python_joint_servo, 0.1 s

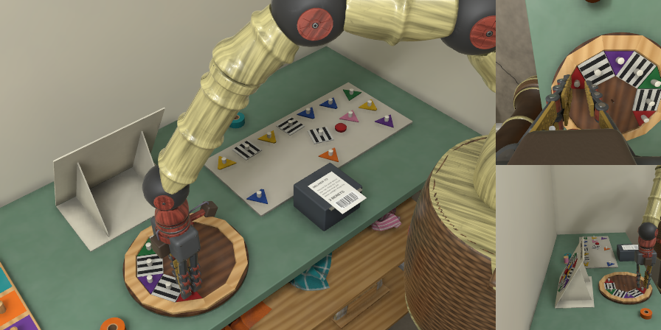R joints -35 41 33 76 0 30 -40, 542 362 58, 0 0 -100, 97 -25 0, 24. Torso joints 369. Camera -24 866 1066, 44 -58 -68, -82 -57 -5
arm.servo_j([-0.614, 0.712, 0.570, 1.322, 0.001, 0.532, -0.701])
arm.gripper.move(0.024)
torso.move(0.369)

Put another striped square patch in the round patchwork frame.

arm.servo_j([-0.564, 0.664, 0.573, 1.358, 0.001, 0.542, -0.733])
